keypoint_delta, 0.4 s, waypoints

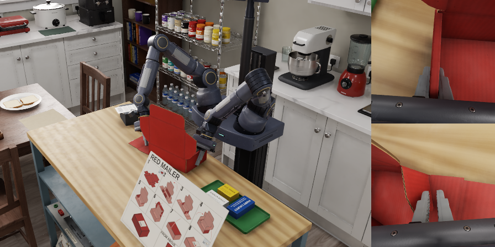R -166 1038 1676, 19 72 -67, -80 51 32, 12. L 67 1049 1530, -35 83 -43, -77 1 64, 9. Base. Camera 1075, 1 48 88, 100 -2 0

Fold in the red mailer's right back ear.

R552500463506498499498503501 L501503502503497490489497502 B500500500
